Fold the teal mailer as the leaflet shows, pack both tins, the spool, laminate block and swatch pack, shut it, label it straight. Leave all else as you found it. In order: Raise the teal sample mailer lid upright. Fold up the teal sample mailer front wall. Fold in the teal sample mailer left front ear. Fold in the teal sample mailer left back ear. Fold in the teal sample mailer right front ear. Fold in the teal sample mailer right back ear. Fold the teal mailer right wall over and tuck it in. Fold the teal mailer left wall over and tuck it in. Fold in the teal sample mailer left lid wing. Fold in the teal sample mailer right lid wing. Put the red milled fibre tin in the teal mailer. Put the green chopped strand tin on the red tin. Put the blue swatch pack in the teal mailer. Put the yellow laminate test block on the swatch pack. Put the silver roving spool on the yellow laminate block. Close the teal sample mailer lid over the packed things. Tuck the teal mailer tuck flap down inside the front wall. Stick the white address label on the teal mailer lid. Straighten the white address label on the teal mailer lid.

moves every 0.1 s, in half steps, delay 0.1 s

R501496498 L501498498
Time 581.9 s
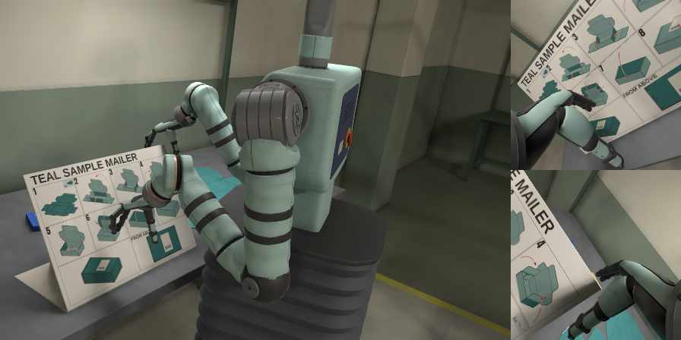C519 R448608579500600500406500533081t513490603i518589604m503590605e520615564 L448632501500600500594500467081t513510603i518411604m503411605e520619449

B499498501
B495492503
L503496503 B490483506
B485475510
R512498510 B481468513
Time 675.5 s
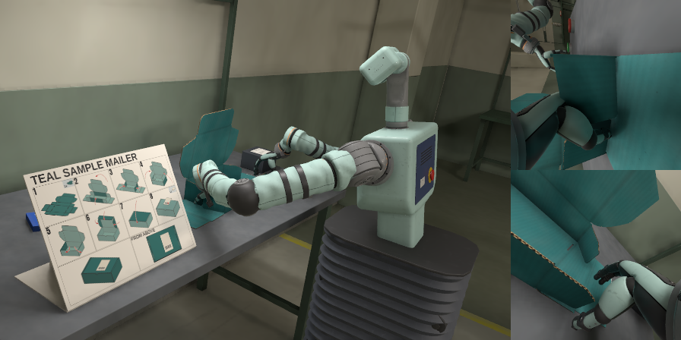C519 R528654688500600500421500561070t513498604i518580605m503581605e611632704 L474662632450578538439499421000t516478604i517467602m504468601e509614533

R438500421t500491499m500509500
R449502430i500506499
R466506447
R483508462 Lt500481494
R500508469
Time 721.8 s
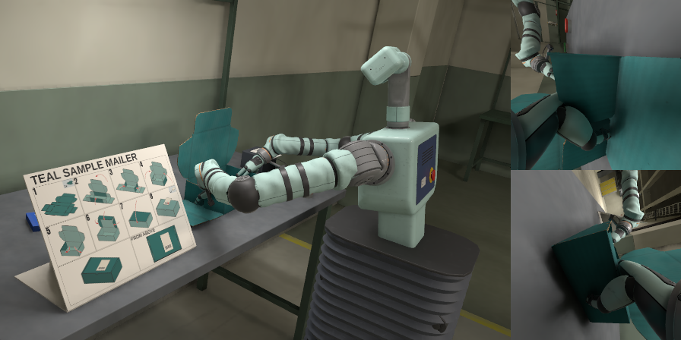C519 R508659680452587511449482416005t511534603i518551604m503552602e609620710 L475663632449578536439496421000t514478603i517467602m504468601e508613534

R497526497503500503500t503513495i499495499m500498501
R497528497503500503500
R498532496503502503500
Rt504512495i500496498
R497532497
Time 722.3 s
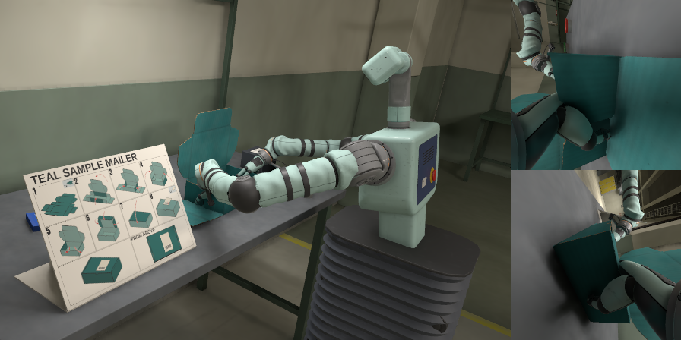C519 R508659680451586511448481417005t510534603i517550604m503552604e610621710 L475663632449578536439496421000t514478603i517467602m504468601e508613534

hold
hold
R495522496515498495500t502506498i500498499m500498499
R494512495523498485500t500500501i500500501m500499500
R492504491524498484500t500499500i500501500m500501500
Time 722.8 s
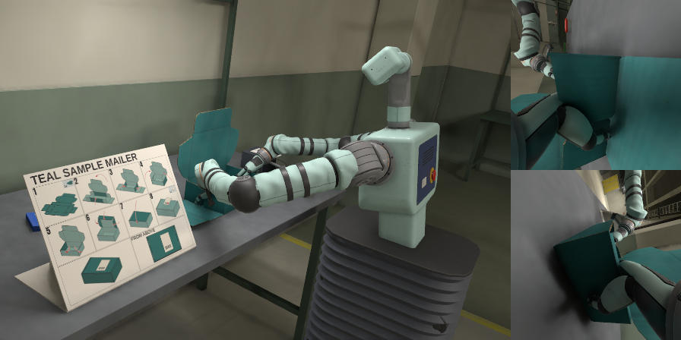C519 R508659680457589516448490415006t509533603i517551604m503552604e607618710 L475663632449578536439496421000t514478603i517467602m504468601e508613534

R492494494526500482500t500499500m500502500
R495482496524500481500t501500499i500502500m500503500
R495480496520500483500t500500499i500502500m500503500
R497486497512500489500t500500499i500502500m500501500
hold
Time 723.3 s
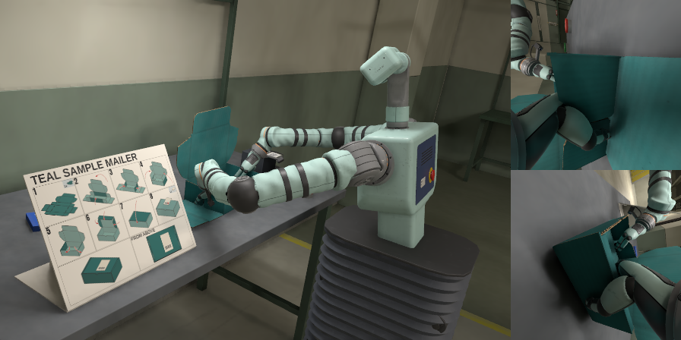C519 R507656679470590532449513415014t510529603i517556604m503555604e599610709 L475662632449578536439496421000t514478603i517467602m504468601e508613533

R500500500501500498500
hold
Rt503495502i500503501m501499501
Rt503500500i500499500m501500500
Rt504512497i500492499m500496499
